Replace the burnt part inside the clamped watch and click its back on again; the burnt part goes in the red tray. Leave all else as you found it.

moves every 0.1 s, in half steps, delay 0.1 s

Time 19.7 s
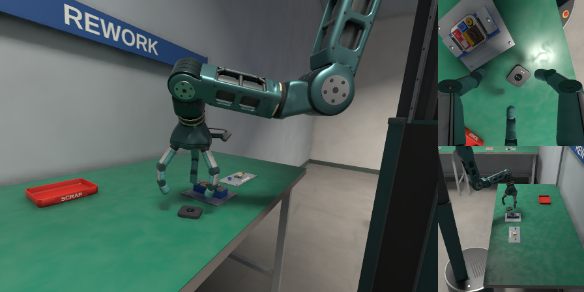C509 R484544370500600500495500400119t500432655i558534655m442534655e549487357

hold
Rt500490498m493504498
Ri502501499
Rt500499499
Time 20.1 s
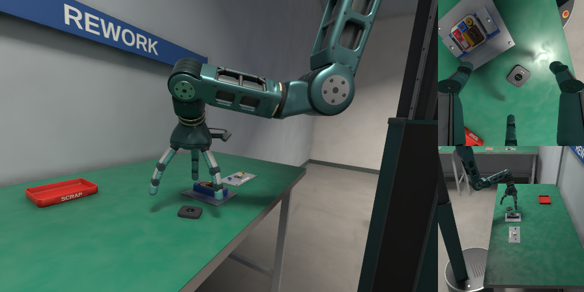C509 R484544370500600500495500400148t500416653i573542653m427542653e549487357

Rt500506500i498499500m502499500
R500496502t500514500i493496500m507496500
R500492502i490494500m510494500
R502486502t500509500i491495500m509495500
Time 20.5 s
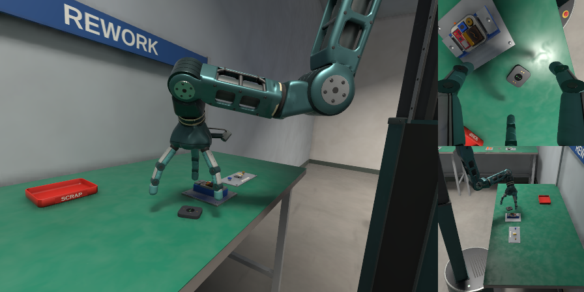C509 R484543370500600500495500400137t500426653i568539653m432539653e549487357

R502482502500498500500t500505500i491495500m509495500
R505482508500494500500t500504500i491495500m509495500
R507484513502490500500t500504500i491495500m509495500
R510488517502486500500t500506500i491495500m509495500
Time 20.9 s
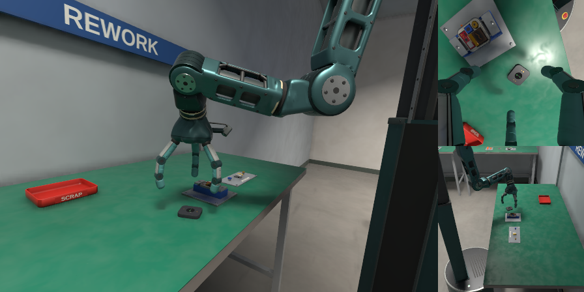C509 R485540371500600500498500400114t500433653i556532653m444532653e551487358

R510492521500482500500t500507500i491495500m509495500
R510498523498482500500t500508500i491495500m510495500
R510500521500482500500t500508500i490494500m510494500
R510500519500480500500t500508500i490494497m510494497
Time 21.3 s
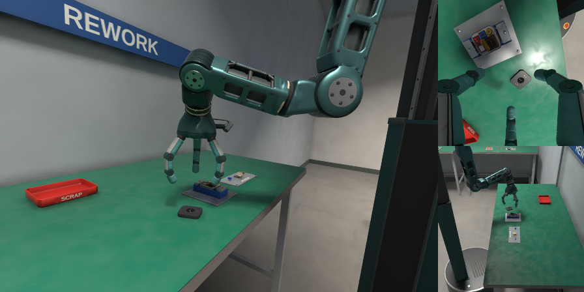C509 R487539375500600500511500401091t500442653i545526653m455526653e555488359

R510500519500480500500t500508500i490494492m510494491
R510500519500482500500t500508500i490494487m510494487
R510500517502482500500t500511495i490494487m510494487
R510500517500480500500t500512490i491495492m510494492
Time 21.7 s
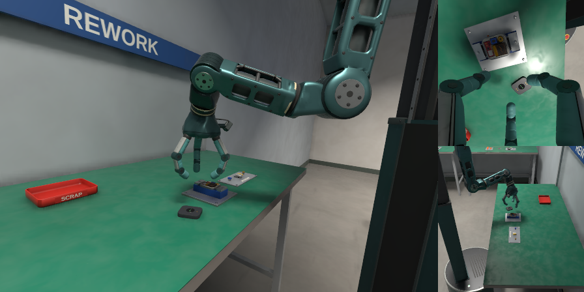C509 R489539380500600500525500403063t500453653i531518642m469518642e559488359

R510500517500480500500t500511487i495497496m503498496
R510500519500482500500t500511489m503498499
R508500517500482500500t500509494i497498500m503498500
R510500517500480500500t500507497
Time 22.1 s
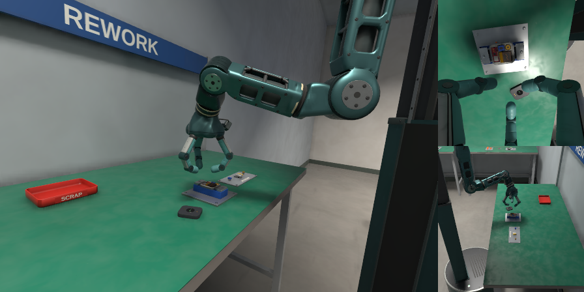C509 R491538384500600500541499409040t500470637i524514637m476514636e563488359

R510500519502480500500t500499502i498499499m501499499
R510500519500482502500t500497502i495497498m504497498
R510500519500482502500t500498499i499500500m501500500
R512500521500482500500t500505498
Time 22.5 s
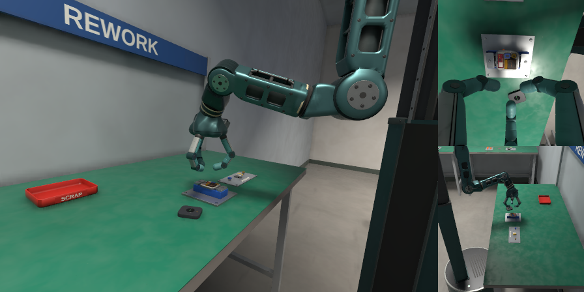C509 R494539388500600500553500415035t500470638i520512636m480512635e567488358

R510500521500480500500m498501501
R510506521500482500500
R510510521502484500500
R510516517502486500500
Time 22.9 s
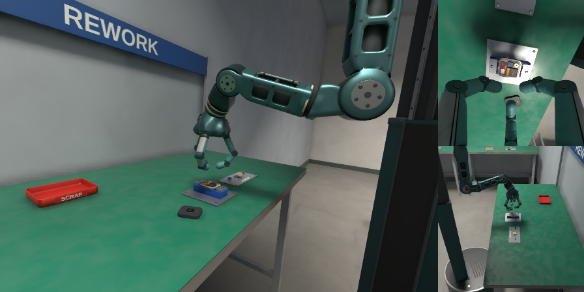C509 R495539392500600500563500422034t500475637i521512637m478513636e569488357

R507520511500490500500
R503520506
R500518502
R500514500
